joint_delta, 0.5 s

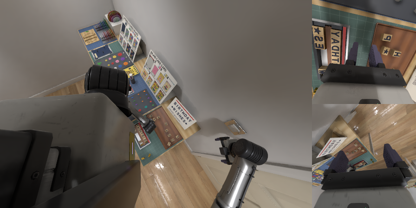R joints 48 6 -56 84 43 -107 58, 518 8 1169, 0 0 -100, 0 -100 0, 94. L joints -24 28 -40 104 -3 -93 -17, 100 250 885, -19 38 -91, 90 44 0, 31. Torso joints 732. Base. Head 85 68. Camera 165 57 1776, 3 37 -93, 100 -9 0

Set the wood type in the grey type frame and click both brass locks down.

L607517551426587506418500 B500500500
